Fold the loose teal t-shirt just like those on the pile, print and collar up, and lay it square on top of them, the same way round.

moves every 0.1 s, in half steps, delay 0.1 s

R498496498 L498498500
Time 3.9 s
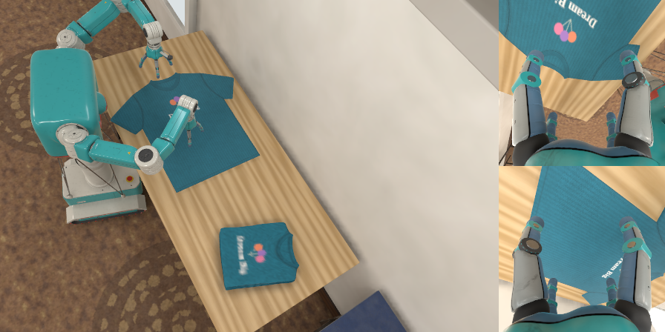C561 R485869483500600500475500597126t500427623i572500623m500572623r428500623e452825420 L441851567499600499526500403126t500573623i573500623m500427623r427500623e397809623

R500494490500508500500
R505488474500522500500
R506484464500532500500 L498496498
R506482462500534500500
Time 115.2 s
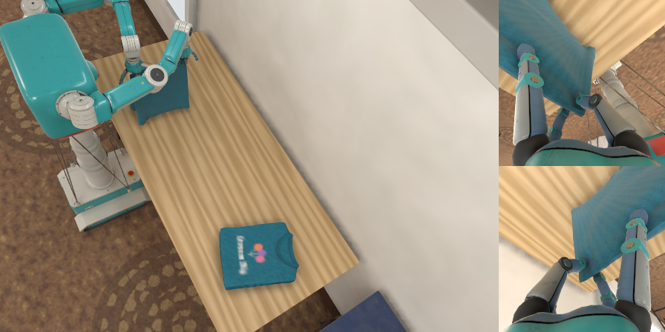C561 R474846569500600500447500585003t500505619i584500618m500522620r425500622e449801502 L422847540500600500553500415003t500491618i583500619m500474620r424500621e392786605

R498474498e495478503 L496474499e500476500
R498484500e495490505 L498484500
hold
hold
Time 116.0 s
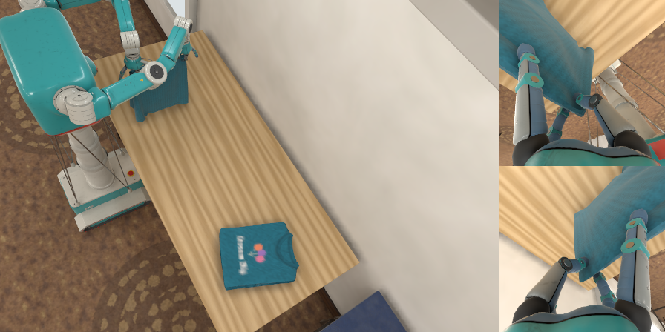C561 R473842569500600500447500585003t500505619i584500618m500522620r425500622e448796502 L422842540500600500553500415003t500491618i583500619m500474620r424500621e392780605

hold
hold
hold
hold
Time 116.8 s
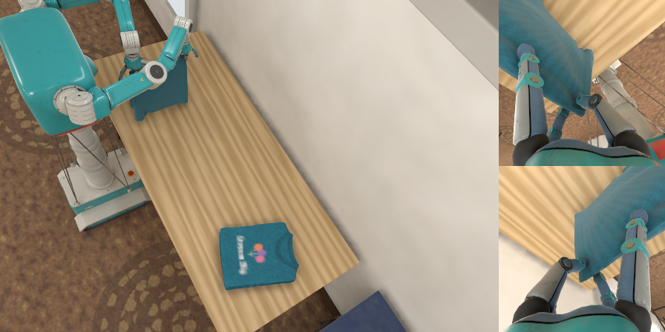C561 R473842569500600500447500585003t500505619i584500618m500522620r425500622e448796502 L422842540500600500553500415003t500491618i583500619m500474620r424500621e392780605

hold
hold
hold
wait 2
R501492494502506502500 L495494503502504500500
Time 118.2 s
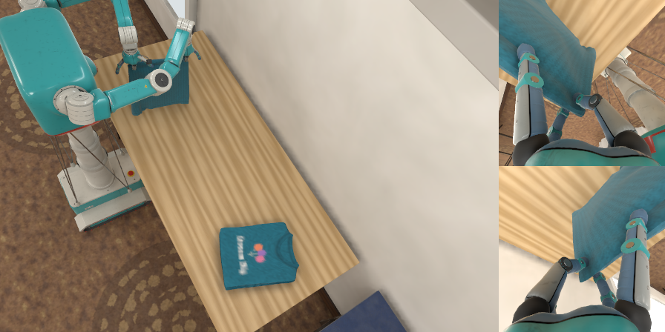C561 R476838564498600505465495593003t500505619i584500618m500522620r425500622e454799495 L419838545498600505535505407003t500491618i583500619m500474620r424500621e390777608

R502480481507522503500 L492482520506520501500
R502482479506522501500 L492482520506522501500
R501480477504522501500t500522479 L493480522506522501500
R501478475506522501500e520504469 L493480522508522500500
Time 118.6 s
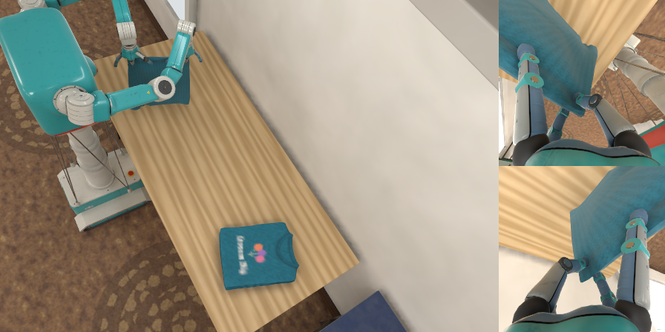C561 R476835560498600510480490598003t500506619i584500618m500522620r425500622e457802489 L418835550498600509520509402003t500491618i583500619m500474621r424500621e388774610

R499478476506524501500m500464475e523496464 L493480522508524500500
R496480474506524501500t500522479e522494462 L495478524508524500500
R495478477506524501500m500463474e520492463 L497478525506524501500
R495478477506526501500e518492463 L497478525506526501500
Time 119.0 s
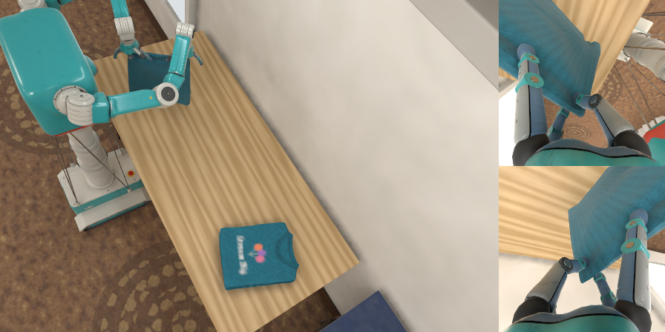C561 R477830555500599515498486599003t500506619i584500618m500523621r425500622e462802481 L417831556500599515503515401003t500491618i583500619m500474621r424500621e386771612

R494478475506526501500e518490461 L497478525508526500500
R492478473508526500500t500522479e519488457 L499478525508526498500
R490476474508526500500e516488464 L501478524508526498500
R488476476506526499500m500463473e511492469 L504478526508526498500
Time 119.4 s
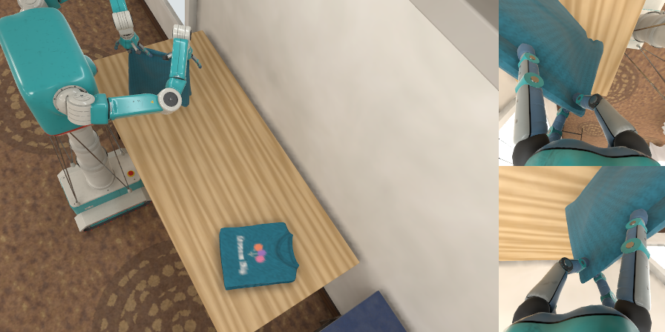C561 R476826550504598520517480596003t500506619i584500618m500523621r425500622e466800473 L417826562504598519483520403003t500491618i583500619m500474621r424500621e383768615

R488476476506526499500t500522479e508496474 L504478526508526498500
R488478476506526499500e510490471 L503478524507526496500
R487478476507526496500e511480469 L505478523507526496500
R483478479507524496500 L507478521507526496500
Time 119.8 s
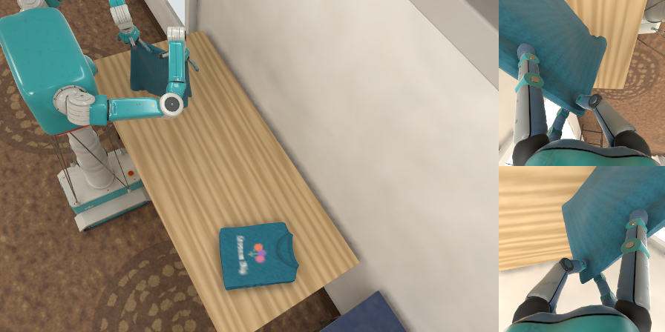C561 R474822545509597523536475590003t500507619i584500618m500523621r425500622e468798466 L418822568509597523465525410003t500491618i583500619m500474621r424500621e379765618

R483478479506524499500 L509478521507526496500
R483482479506524499500e505490478 L509482521507524496500
R483486479505524497500e507478476 L509486521505522497500
R482492482503524497500e505482485 L510492518505524497500
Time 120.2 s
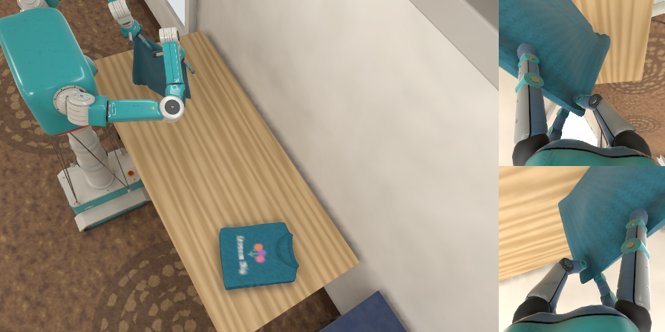C561 R471818541516595526551470580003t500507618i584500618m500523621r425500622e470795461 L421818573516595526449531420003t500491618i583500619m500474621r424500621e375763621

R480496484503524497500e502492491 L510496516505524497500
R482496485505522495500e502488491 L510498516505522495500
R482496485505522495500e503482487 L510498516505520495500
R480496486503520497500e501486496 L509496514505520495500
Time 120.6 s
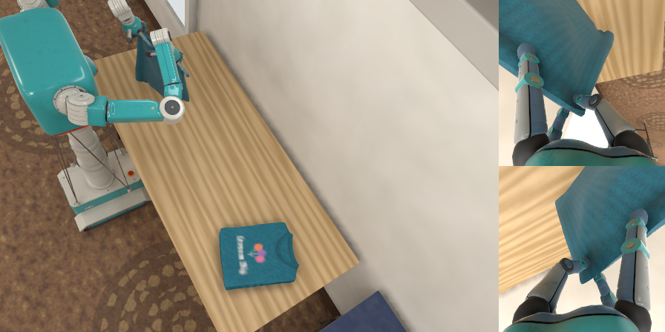C561 R467818537524594526563465569003t500507618i584500618m500523621r425500622e471792458 L423818577524594526437535431003t500491618i583500619m500474621r424500621e372763624

R481496488503518497500e500494500 L511496512503520495500
R483498489503518497500e500492500 L510498510503518497500
R483498489503518497500e502486498 L510496510503516497500
R483496489503516495500e500486502 L510496508503516495500
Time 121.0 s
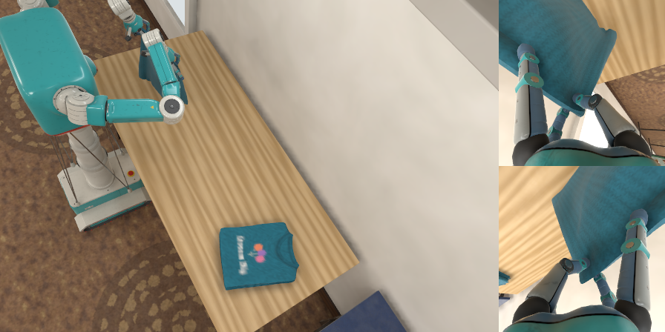C561 R464818535530592524572462558002t500507618i584500618m500523621r425500622e471789457 L426818580530592524428539442003t500490618i583500619m500474621r424500621e370763626

R484496491501516496500e499482506 L508496508503516495500
R485494495502514498500e499482506 L508496507503514495500
R487498495502512498500e499484506 L505498505502512498500
Re500490502
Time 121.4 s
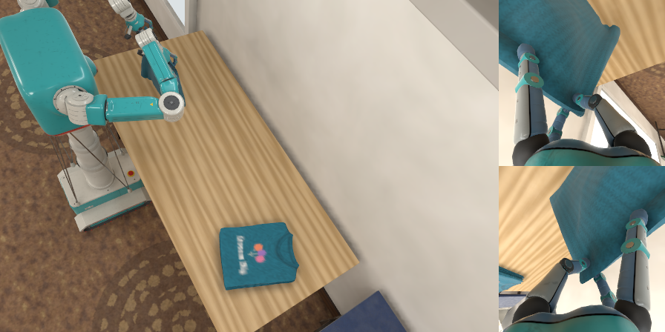C561 R461817533535591522577459548002t500507618i584500618m500523621r425500622e471786457 L429818582535591522423542452003t500490618i583500619m500474621r424500621e367764628

R497496497500502500500 L500496500500502498500
hold
R498498498
hold
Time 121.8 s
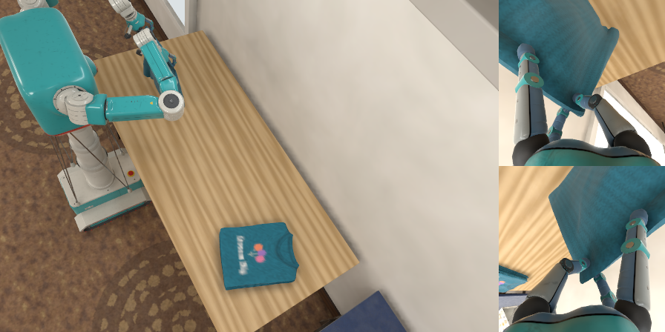C561 R460817532536591521578458546002t500507618i584500618m500523621r425500622e471784458 L429818582537590521422543454003t500490618i583500619m500474621r424500621e367765629

hold
hold
R496496499
L497498497
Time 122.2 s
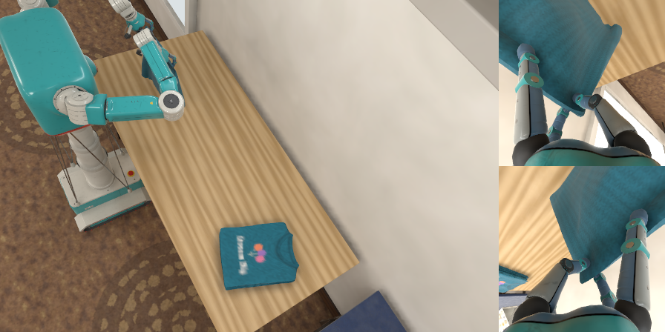C561 R460818532536591521578458546002t500507618i584500618m500523621r425500622e471784458 L429818582537591521422543454003t500490618i583500619m500474621r424500621e367765629

hold
hold
hold
hold
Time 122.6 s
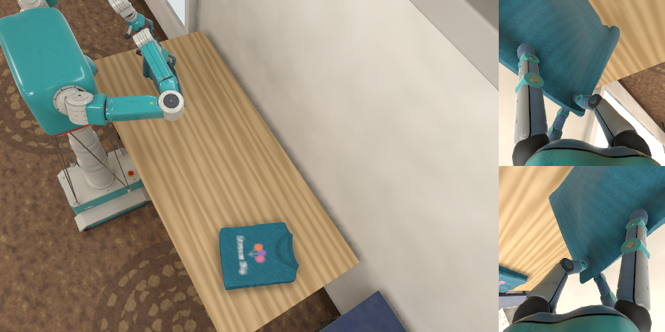C561 R460817532536591521578458546002t500507618i584500618m500523621r425500622e471784458 L429818582537591521422543454003t500490618i583500619m500474621r424500621e367765628

hold
hold
hold
hold
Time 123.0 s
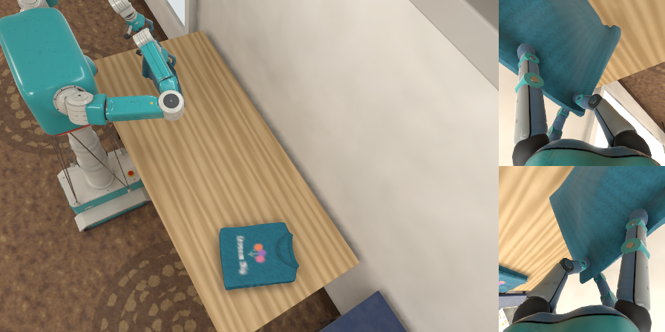C561 R460817532536591521578458546002t500507618i584500618m500523621r425500622e471784458 L429818582537591521422543454003t500490618i583500619m500474621r424500621e367765628

hold
hold
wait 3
B498500496
B493500486
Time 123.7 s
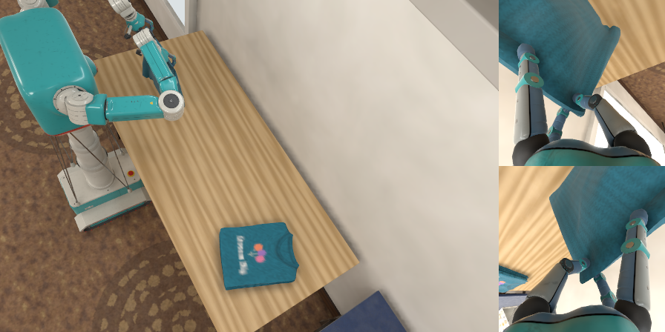C561 R460817532536591521578458546002t500507618i584500618m500523621r425500622e471784458 L429818582537591521422542454003t500490618i583500619m500474621r424500621e367765628

B486500472
B479500458
B473499446
R497496497 L497496497 B468498434
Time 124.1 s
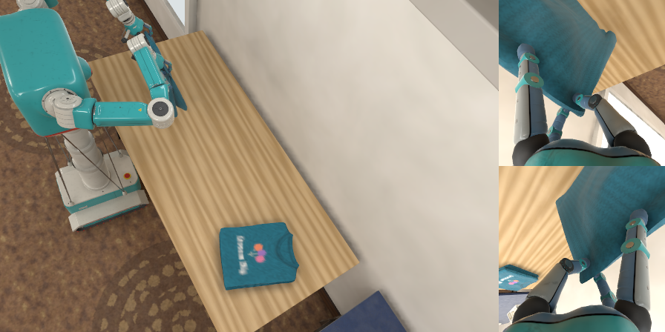C561 R455817521538591518582458539002t500507618i584500618m500523621r425500622e462784448 L429818573538591518418542461003t500490618i583500619m500474621r424500621e370765625

L500496498500502500500 B465497423
R500498498500502500500 B463497412
B463496405
R498498498 L500498498 B463495402
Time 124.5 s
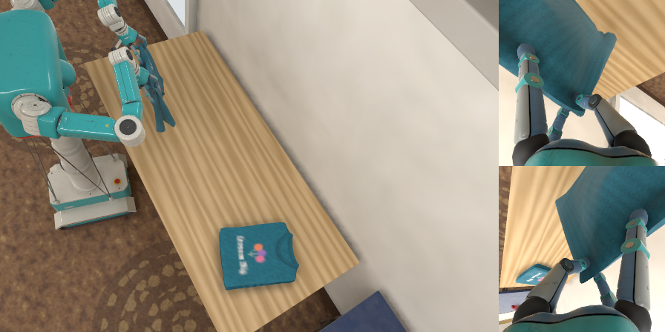C561 R442817498540591511587458525002t500507618i584500618m500523621r425500622e438784426 L425818554541591511413542475003t500490618i583500619m500474621r424500621e374765616

B466493406
B470491413
B476489423
L501498504 B483487433
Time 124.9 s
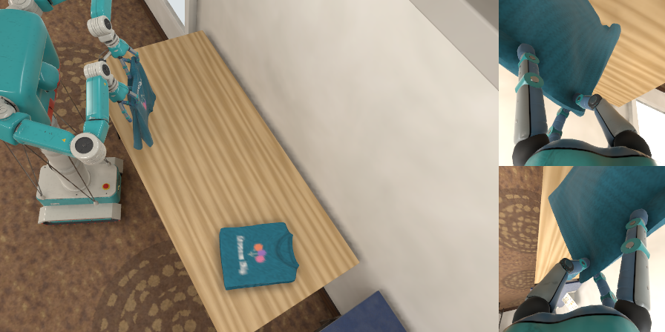C561 R425817476542591504590458508002t500507618i584500618m500523621r425500622e408784405 L419818534542591504410542492003t500490618i583500619m500474621r424500621e382765603

R502498502 B490486446
B497485460
L500498500 B502485472
R502498502m500463473 L500498502 B505483481
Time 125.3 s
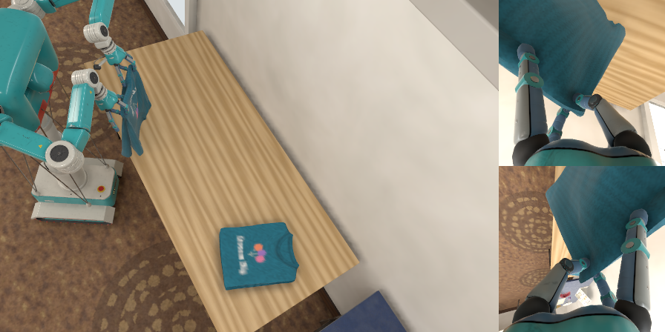C561 R419817464542591499591458498002t500507618i584500618m500523621r425500622e391784396 L419817523543590499410543502003t500490618i583500619m500474621r424500621e389765596

B506483480
B507481479
B509480470
B510479465
